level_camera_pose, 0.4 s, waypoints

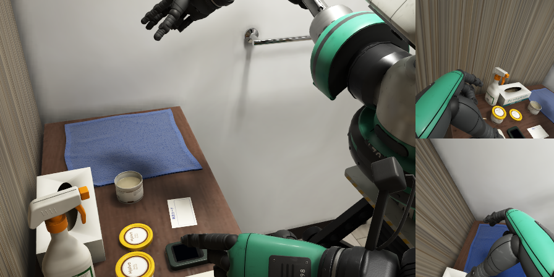R -110 289 844, -73 62 -28, -30 8 95, 96, tips 15 -11 123, 24 103 125, 6 105 125, -10 40 66, -21 39 61. L 34 384 349, -30 60 74, 95 22 21, 69, tips 15 11 123, 15 -102 125, 6 -43 74, -10 -40 66, -22 -39 60. Camera 658, 1 56 83, 100 -1 0
R473572461427562472470508595096t500500500i500500500m500500500r500500500l500500500 L509596337470560574595522521069t500500500i500500500m500500500r500500500l500500500

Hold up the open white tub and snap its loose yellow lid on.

R466586458432562461454505589080t500513502i500492500m500491500l500500499 L501604350465564568593516533060t500492501i499505500r500500501
